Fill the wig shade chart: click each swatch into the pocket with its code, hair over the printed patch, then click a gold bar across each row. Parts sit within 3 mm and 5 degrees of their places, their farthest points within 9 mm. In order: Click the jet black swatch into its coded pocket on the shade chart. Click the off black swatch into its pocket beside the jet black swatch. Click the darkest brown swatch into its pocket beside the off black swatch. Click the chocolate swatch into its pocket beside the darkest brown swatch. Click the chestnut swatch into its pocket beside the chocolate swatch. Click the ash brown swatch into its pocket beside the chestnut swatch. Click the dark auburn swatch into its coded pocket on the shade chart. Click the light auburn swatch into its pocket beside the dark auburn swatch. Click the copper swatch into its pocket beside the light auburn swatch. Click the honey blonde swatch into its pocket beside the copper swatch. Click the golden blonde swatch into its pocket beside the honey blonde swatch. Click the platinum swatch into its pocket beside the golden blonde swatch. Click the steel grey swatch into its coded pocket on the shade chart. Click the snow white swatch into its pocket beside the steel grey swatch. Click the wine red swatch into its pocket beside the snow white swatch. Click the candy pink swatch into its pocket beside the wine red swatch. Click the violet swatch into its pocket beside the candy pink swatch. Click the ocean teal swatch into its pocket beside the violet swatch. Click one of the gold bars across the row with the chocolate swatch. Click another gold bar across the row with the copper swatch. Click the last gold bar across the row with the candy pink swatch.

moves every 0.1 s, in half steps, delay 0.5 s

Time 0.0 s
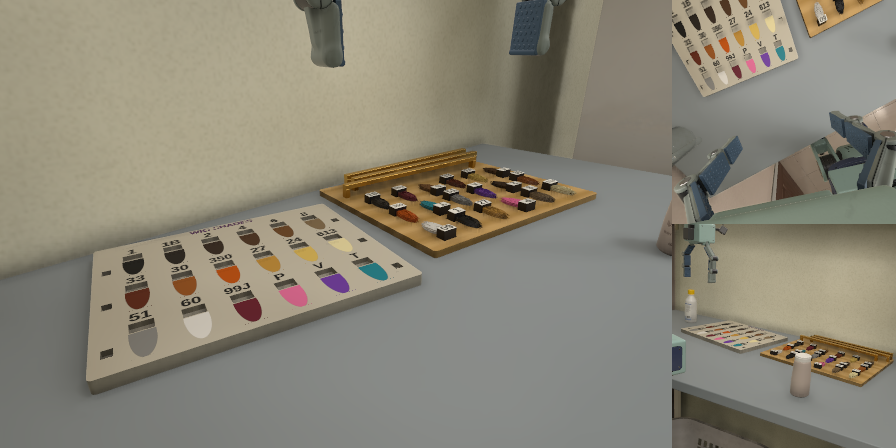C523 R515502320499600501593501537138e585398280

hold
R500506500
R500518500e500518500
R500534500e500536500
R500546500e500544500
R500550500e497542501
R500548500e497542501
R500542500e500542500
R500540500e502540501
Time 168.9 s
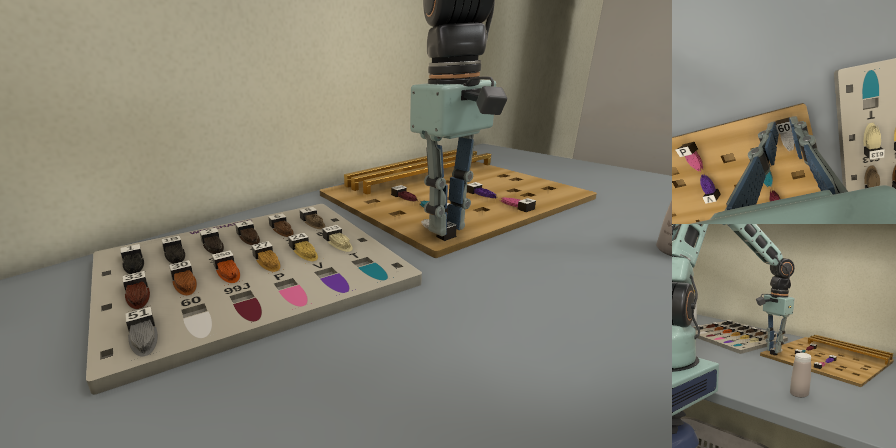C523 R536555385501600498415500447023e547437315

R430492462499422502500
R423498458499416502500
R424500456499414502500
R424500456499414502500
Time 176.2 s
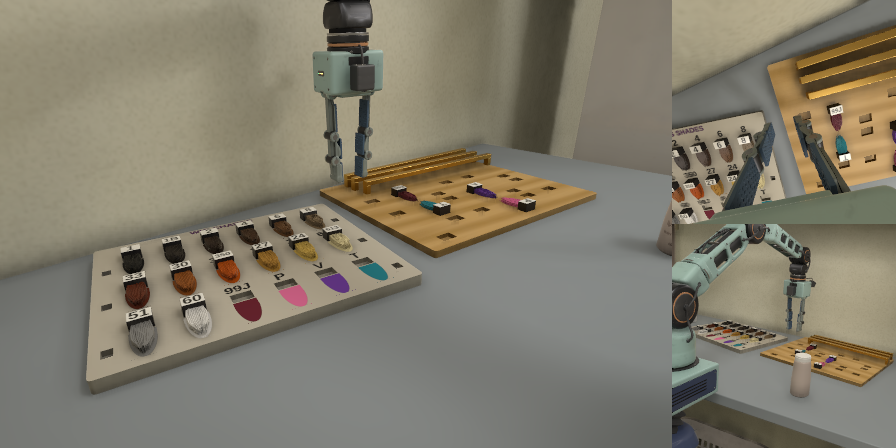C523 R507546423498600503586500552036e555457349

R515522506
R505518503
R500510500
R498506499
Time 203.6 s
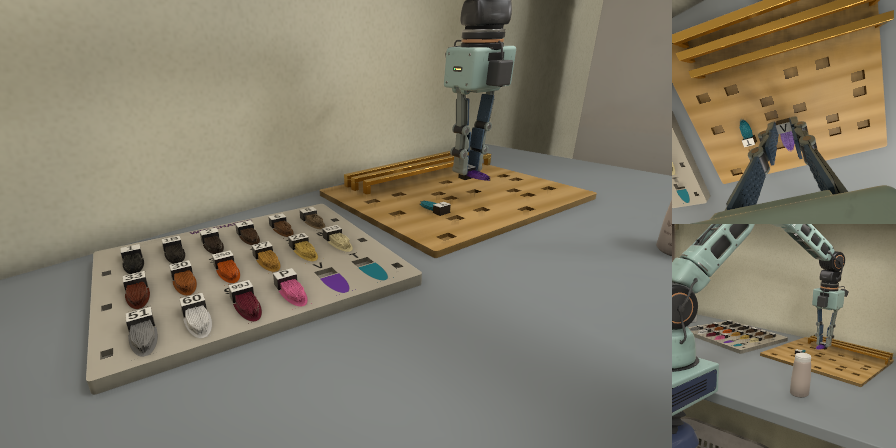C523 R550547422498600504586499552023e574439342

R427500421
R426500420498502499500
R426500420
R427500421497502501500
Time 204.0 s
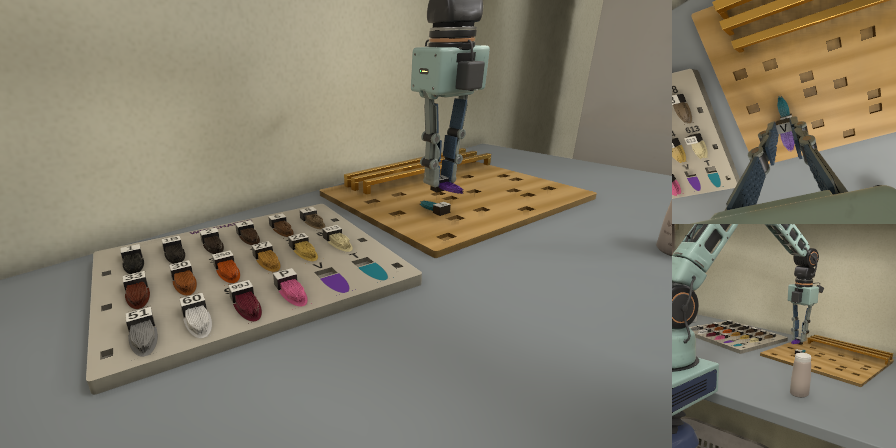C523 R534546404498600503586500551023e569434332

R427500421497502501500
R427502421498502499500
R428506424498502499500
R440514436
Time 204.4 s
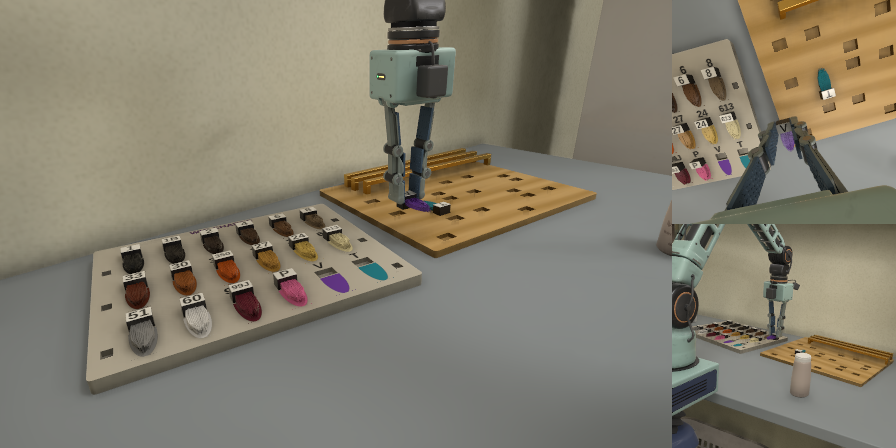C523 R518546387499600502587499549023e563432325

R456520452499502502500
R473524471
R485526482
R493522492
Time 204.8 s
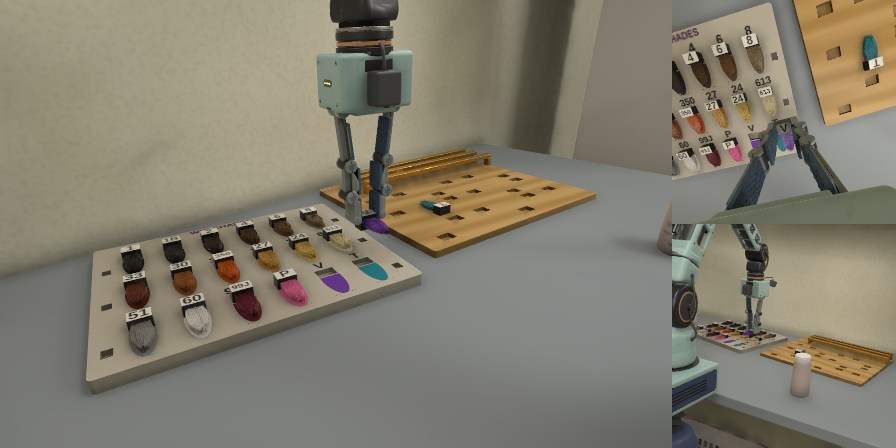C523 R500547368500600501588500547023e557432318

R498514499
R502508501
R502504501
hold
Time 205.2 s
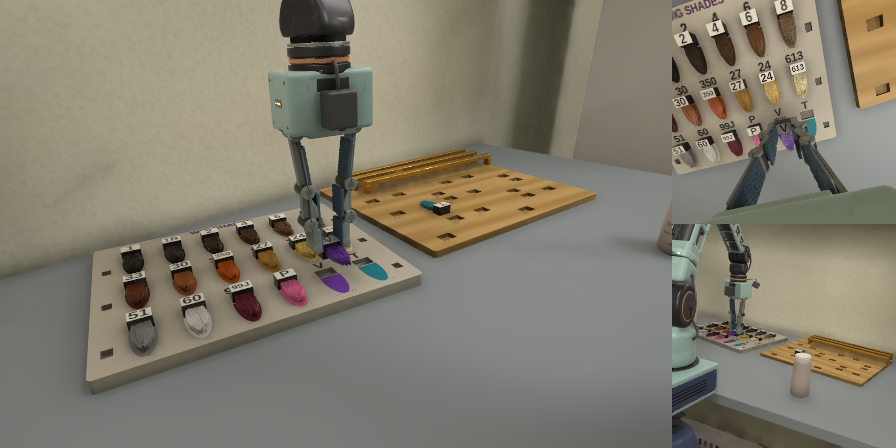C523 R493551360499600501589500546023e553434317

hold
hold
hold
hold
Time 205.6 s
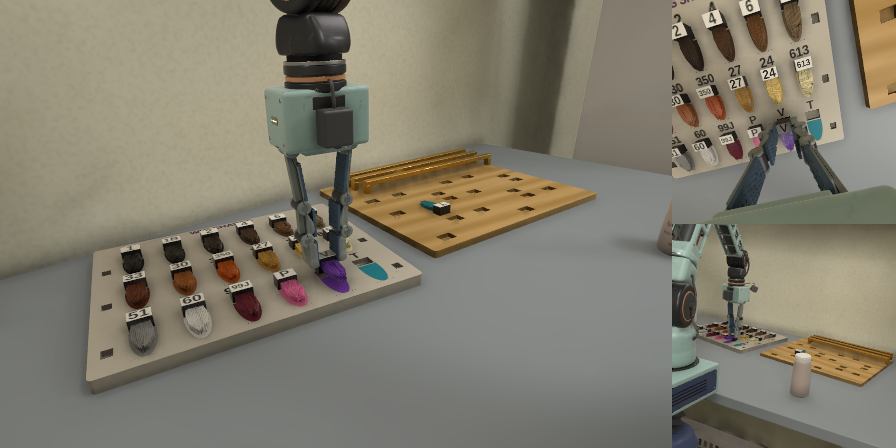C523 R493554360499600501589500546023e552435317

R500502500
R499504502
R500512500
R500518500
hold
R500504500
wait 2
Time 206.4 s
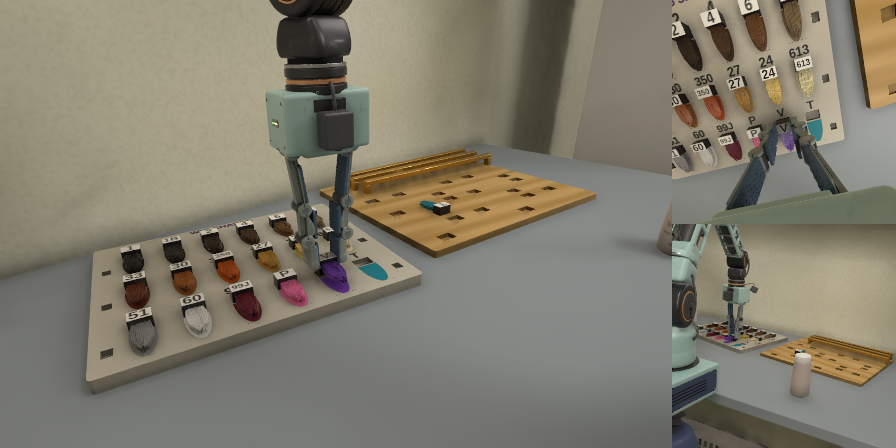C523 R492555360499600501589500546023e551435318

R500520500
R501532498
R501538498
R501540498
R501532498
R500520500
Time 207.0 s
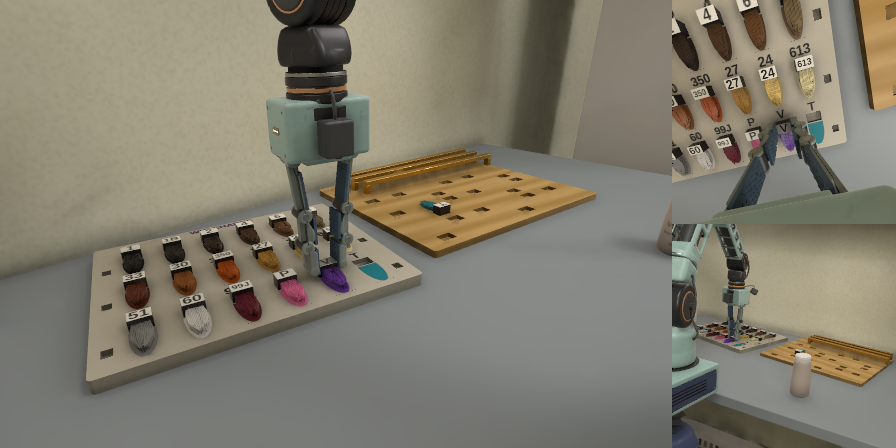C523 R493556360499600501589501546023e551436318

R500510500
R500502500
R500500500
hold
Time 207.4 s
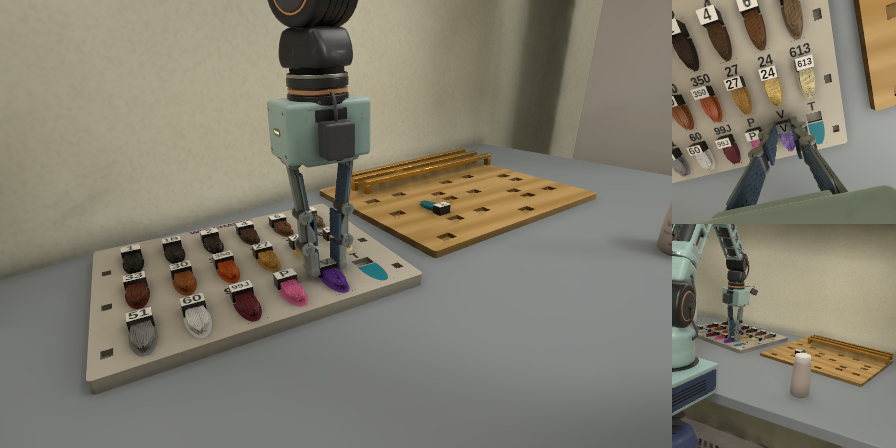C523 R493557360498600501589501546023e551436318

hold
R500498500
hold
R500496500
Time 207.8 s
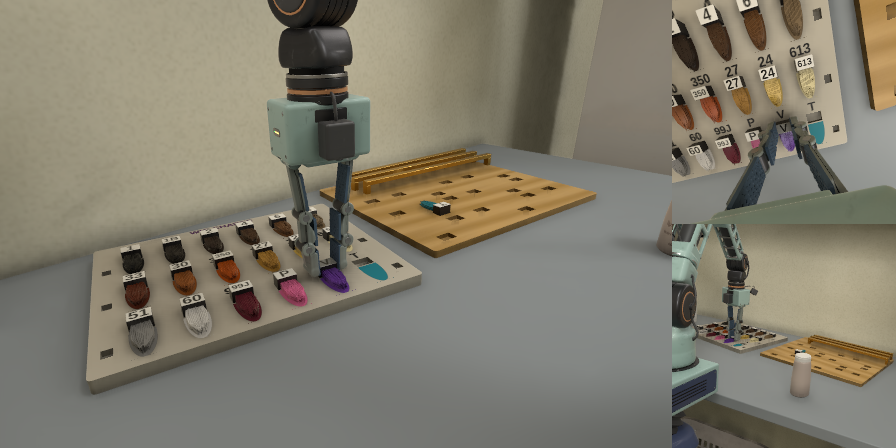C523 R493557360499600501589501546023e551436318

hold
hold
R500500500500500500500
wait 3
R500500500500500500513
hold
hold
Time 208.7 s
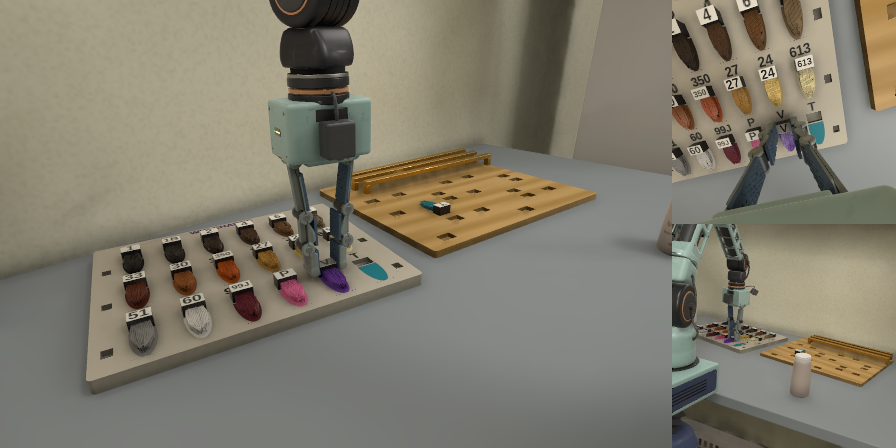C523 R493557360498600501589501546023e551436318

hold
R500496500
R500484500499500497500
R502472501499502497500
R502466504500508500500
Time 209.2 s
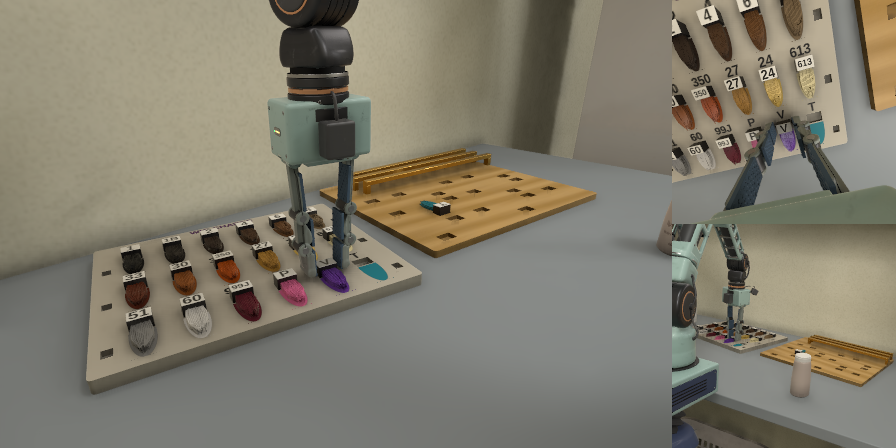C523 R493557360498600501589501546036e551435318

R508466509500518500500
R518470517500532500500
R526478527501548498500
R537488540501568498500
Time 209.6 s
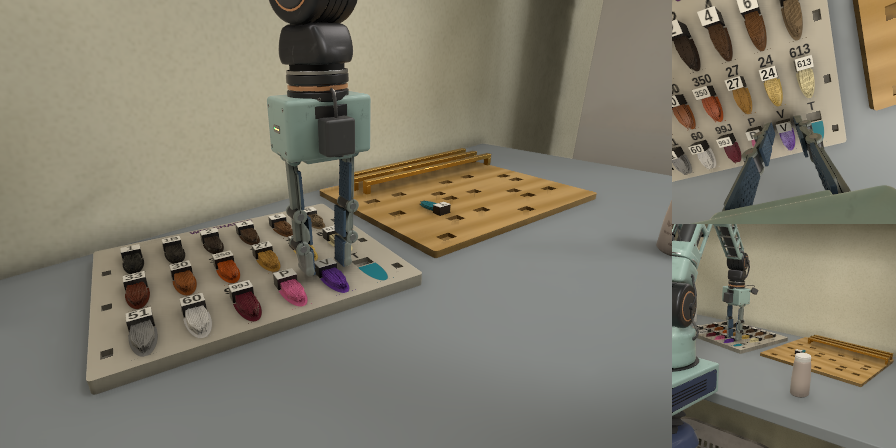C523 R493554360499600500589501546036e552435317

R541496544500580500500
R547498547500586500500
R547498547501586498500
R544500548501586498500
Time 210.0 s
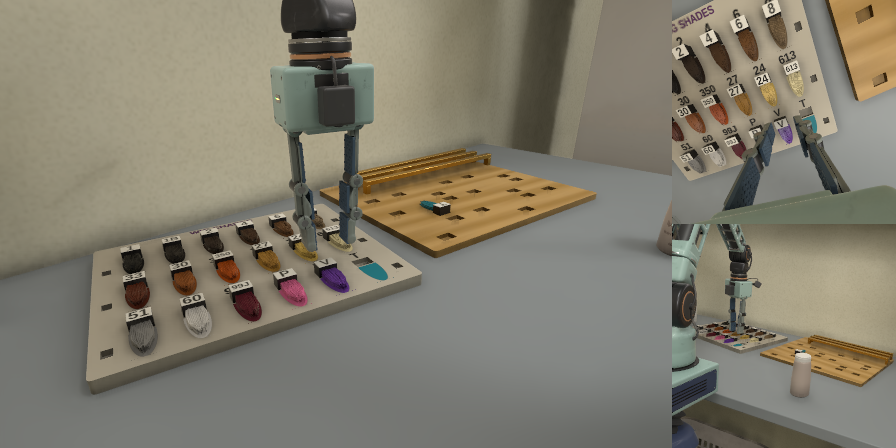C523 R496547364499600501597500523036e555432316

R544502548501584498500
R545502546501584498500
R545500546501586498500
R545498546501586498500
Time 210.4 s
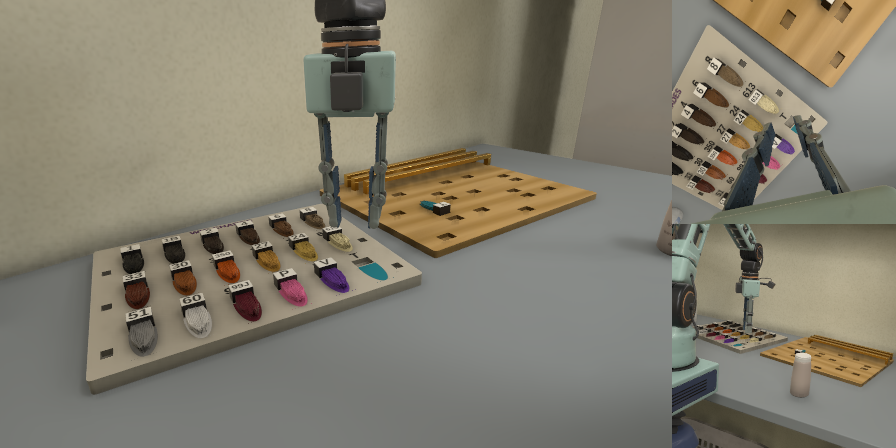C523 R505546372500600501595501469036e556432316

R547500547501586498500
R544502548501584498500
R544500548501584498500
R545500546501586498500
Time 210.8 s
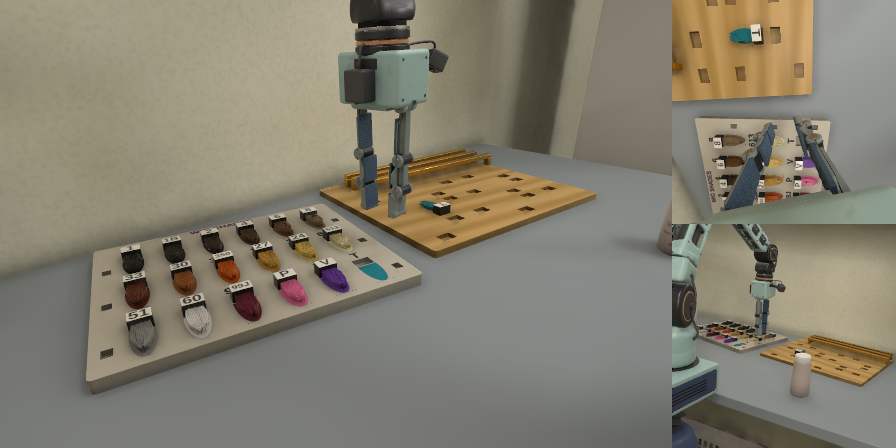C523 R515546383501600500557500418036e554434318

R545502546501584498500
R544504548501584498500
R541508544501580498500
R535514536501566498500
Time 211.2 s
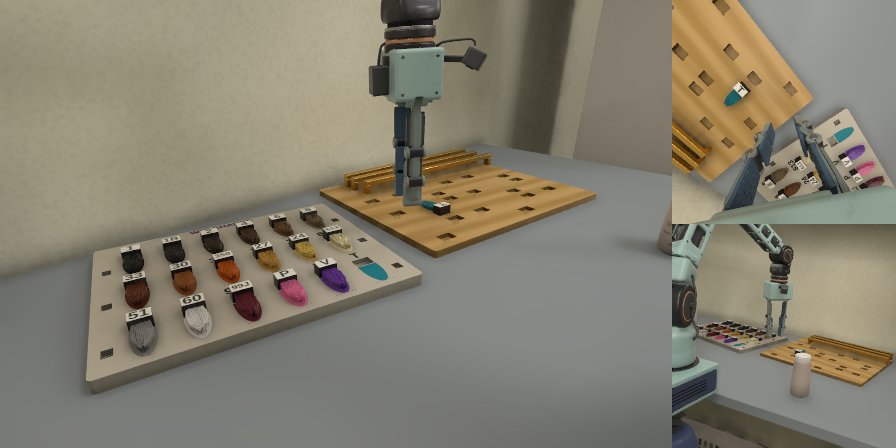C523 R526546395502600499488499401036e552437322

R525522526501548498500
R514524515500528500500
R509524508500516500500
R503518502
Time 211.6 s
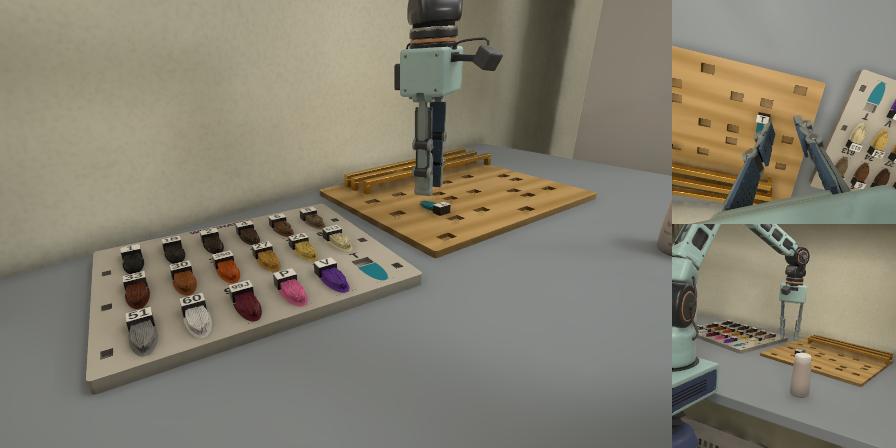C523 R534547403501600498437499422036e550442328

R500512500
R500506500
R500504500
hold
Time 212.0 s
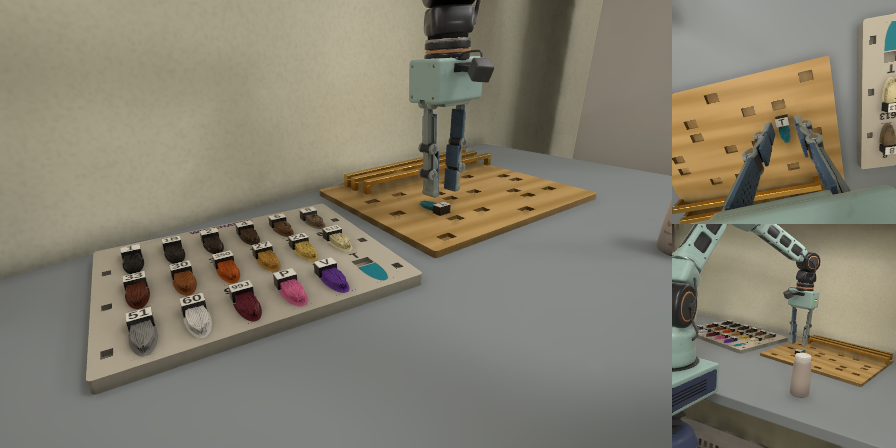C523 R539552409501600497415499447036e548446332

hold
hold
hold
hold
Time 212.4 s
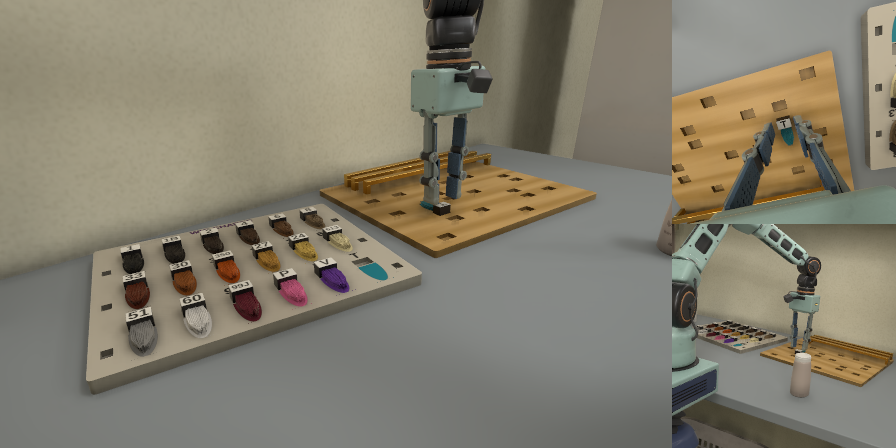C523 R539554409501600497415500447036e547446332

R500506500
R500510500
R501514498
R501514498
R500512500
R499508502500500500464
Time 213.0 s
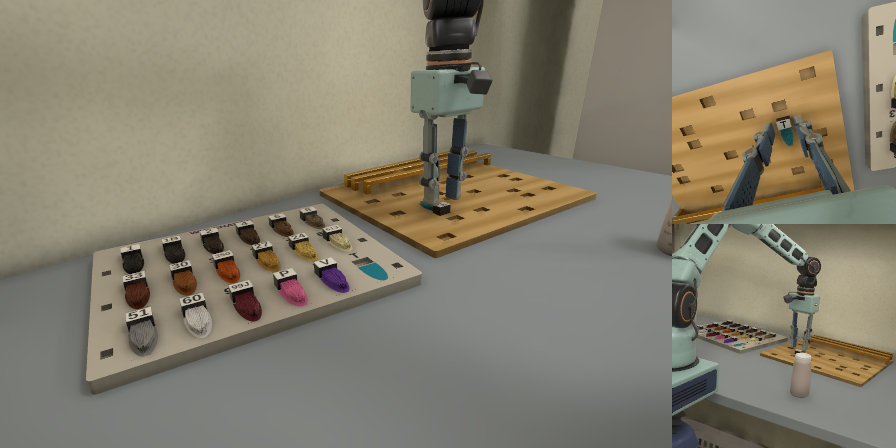C523 R539554409501600498415500447036e547447332

hold
hold
hold
hold
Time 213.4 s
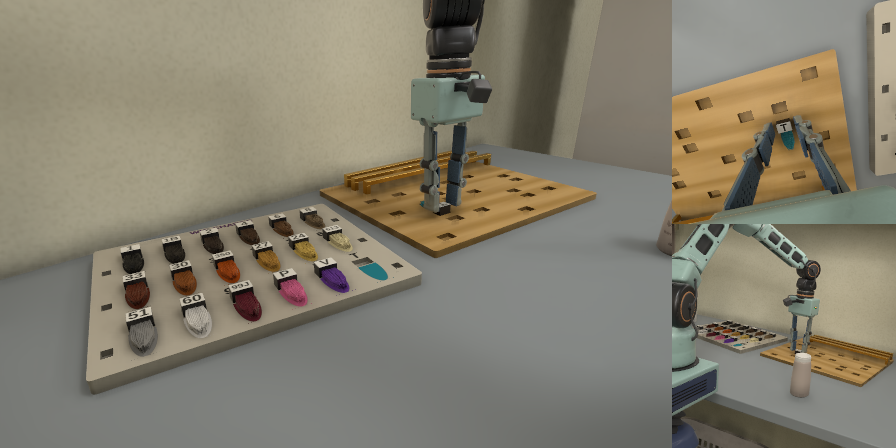C523 R539557408501600497415500447036e547448333

hold
R500498500
R500488500
R498476499
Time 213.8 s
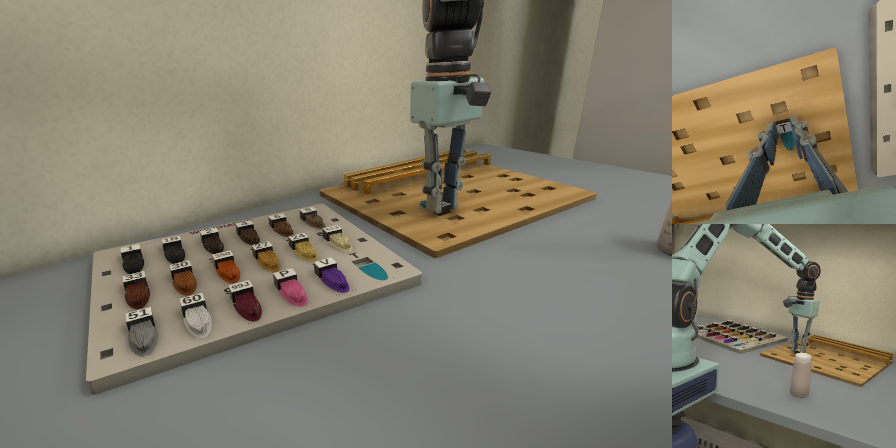C523 R539558409501600497415500447023e547448333

R498464496502494501500
R495460493500486500500
R490464485500472500500
R483472481500456500500
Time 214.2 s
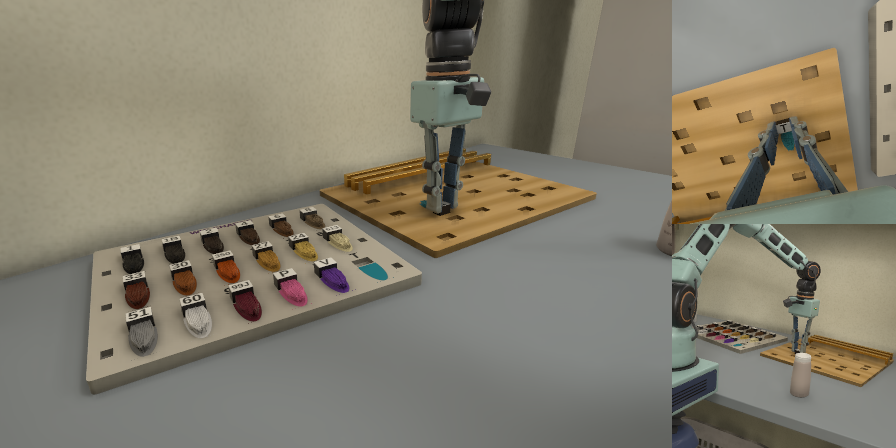C523 R539557409501600497415500447023e547448333

R476482470500438500500
R469492461498422499500
R465498457500414500500
R466500459499416502500
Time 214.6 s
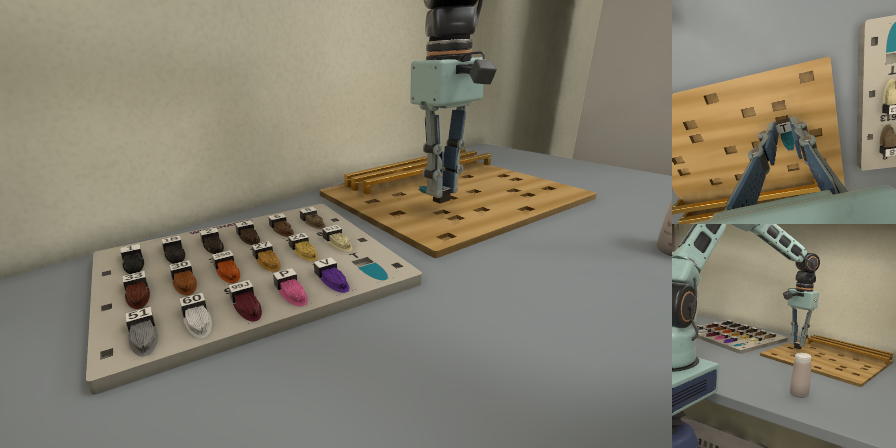C523 R538549407501600498422500438023e549443329

R467500460499416502500
R467500460499416502500
R467500458499414502500
R467500458497414501500
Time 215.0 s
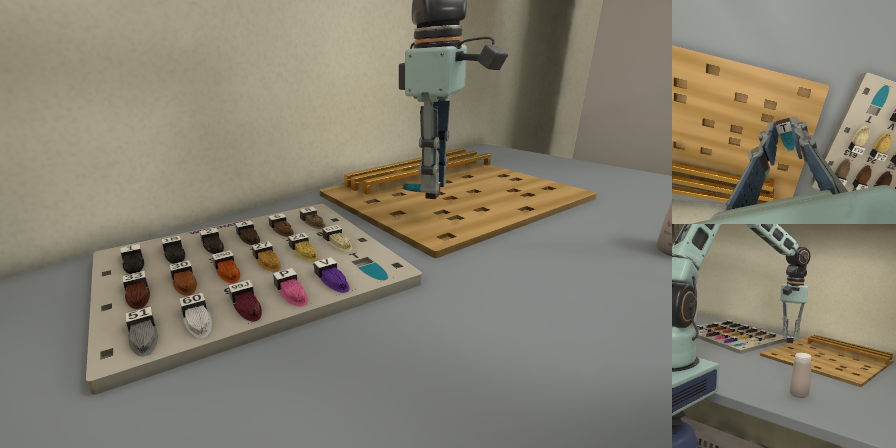C523 R531546398502600500474501404023e552438324

R467500458497414501500
R468500459499416502500
R466500459499414502500
R466500459499414502500
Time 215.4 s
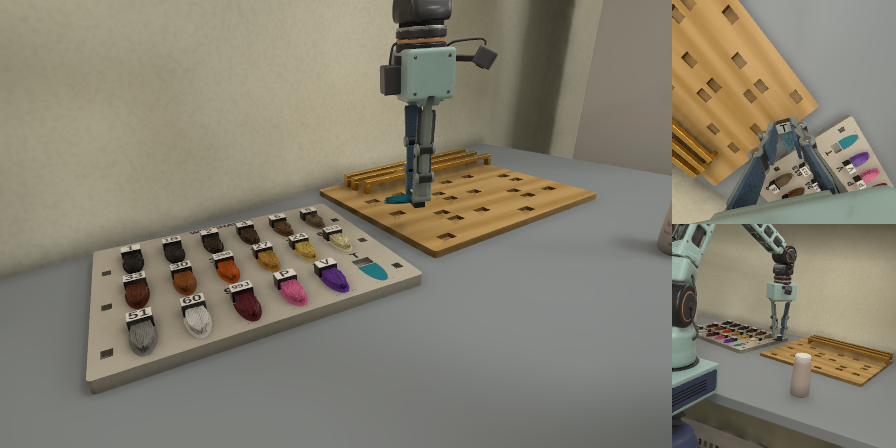C523 R524546390502600501529500404023e555434320

R466500459499414502500
R467500458499416502500
R467502458497416501500
R467506460498418499500
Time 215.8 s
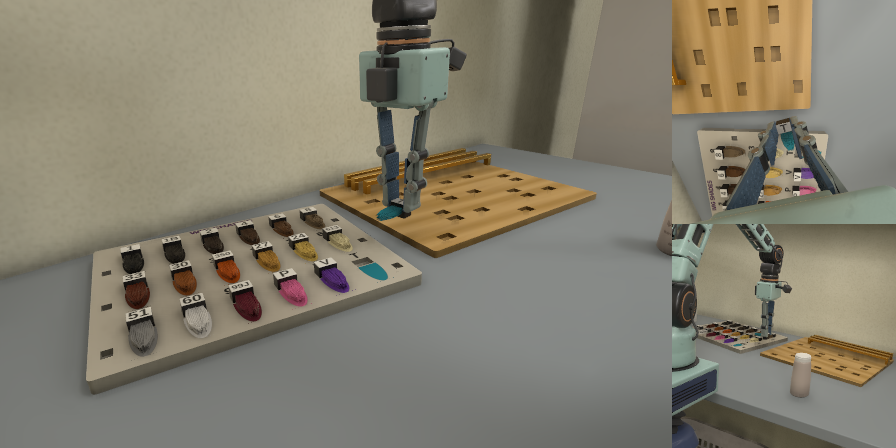C523 R517546381501600501581500441023e558431318

R473514466499430502500
R479522472499444502500
R487524486500466500500
R493524492500482500500
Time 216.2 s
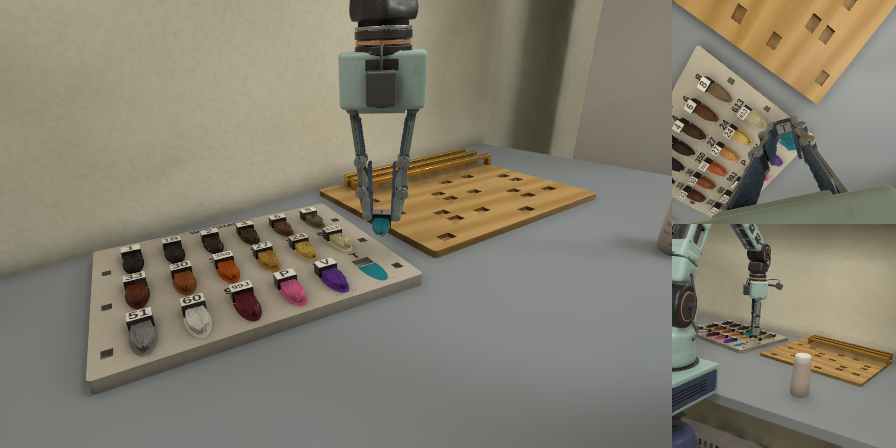C523 R509547372500600501600500502023e560430317

R496522495500492500500
R500516500
R500508500
R500504500
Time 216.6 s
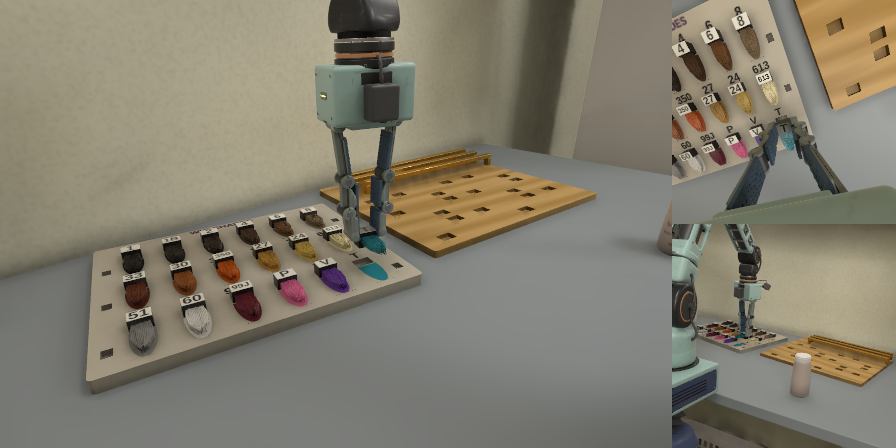C523 R505550366499600501590500543023e559431318

hold
hold
hold
hold
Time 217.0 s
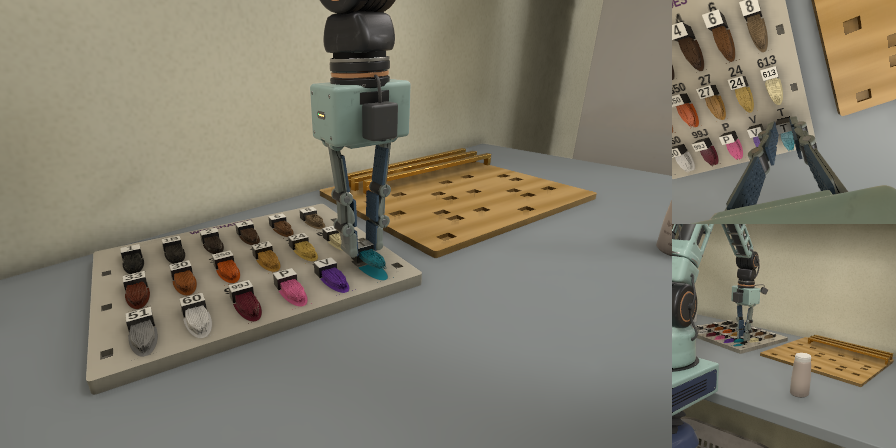C523 R504554366499600501589500546023e558432319

hold
R502502501
R502504501
R500512500
R500518500
R501514498
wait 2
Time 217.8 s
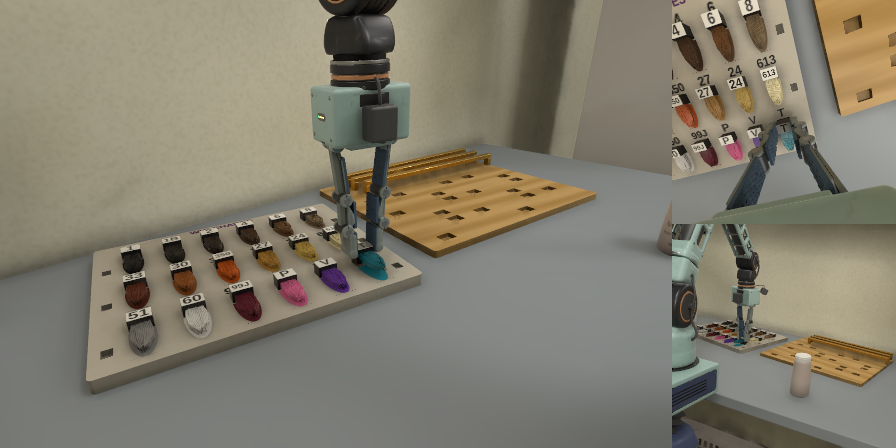C523 R504555366499600501589500546023e557432319

R501520498
R501532498
R501538498
R501540498
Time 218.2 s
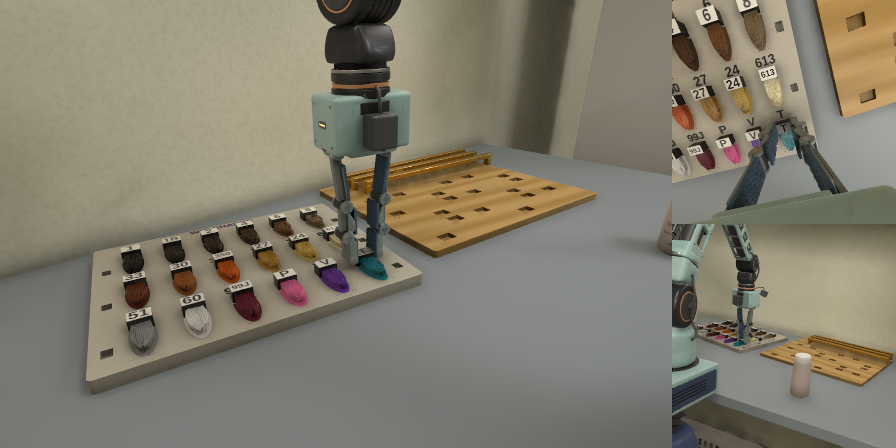C523 R504556366499600501589500546023e557433320

R501530498
R501520498
R501510498
R501502498
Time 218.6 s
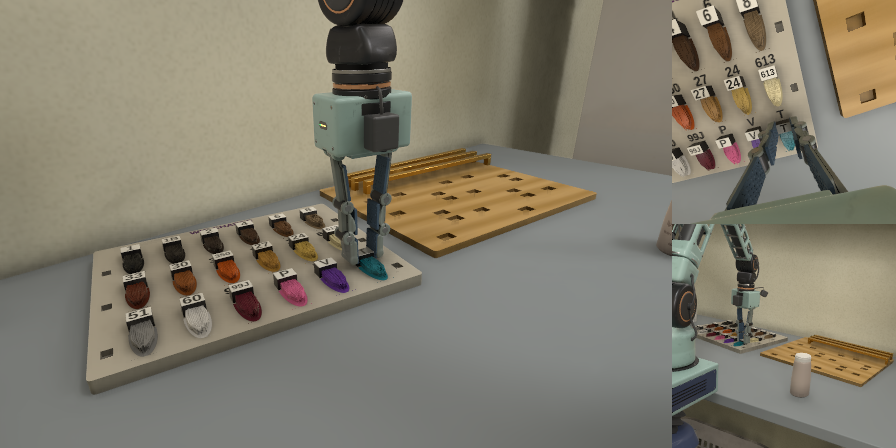C523 R504557366499600502589500546023e556433320

R501500498
hold
hold
R500498500
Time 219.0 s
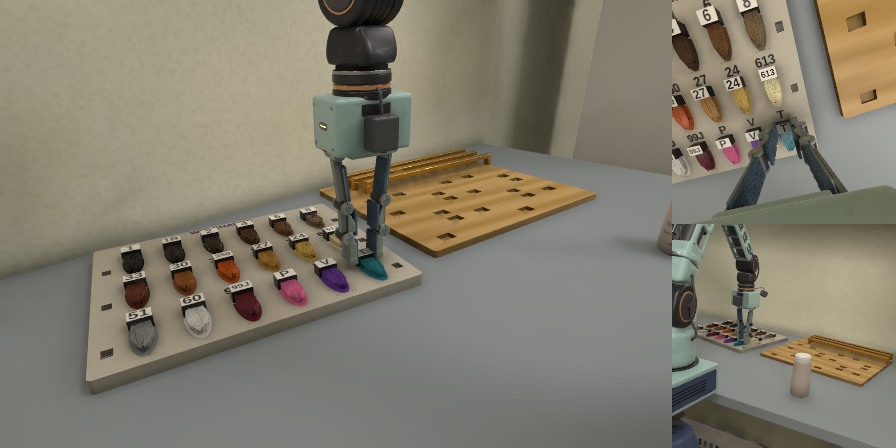C523 R504557366499600502589500546023e557433320

R500496500
hold
hold
R500500500500500500500
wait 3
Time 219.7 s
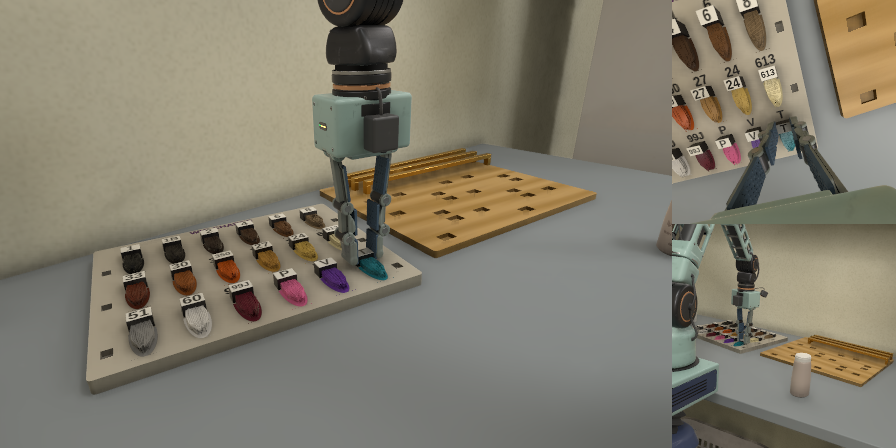C523 R504557366499600501589500546023e557433320

R500500500500500500513
hold
hold
hold
R500496500
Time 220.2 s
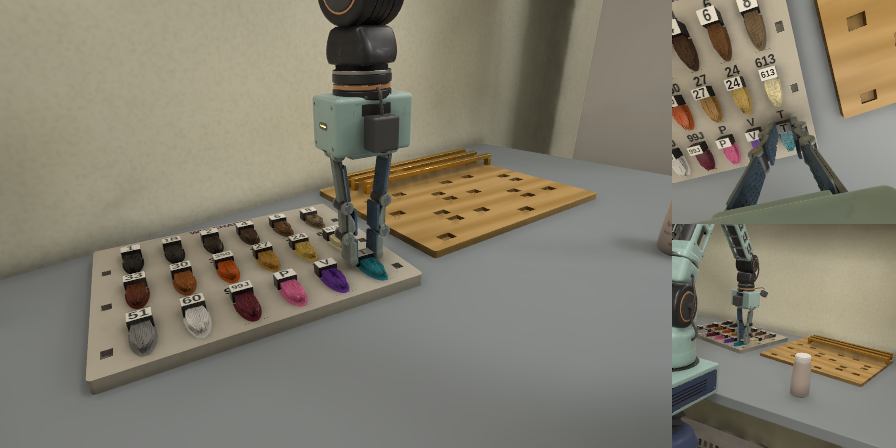C523 R504557366499600501589501546023e557433320

R500486500498500499500
R500476500498500499486
R500476500
R502478501
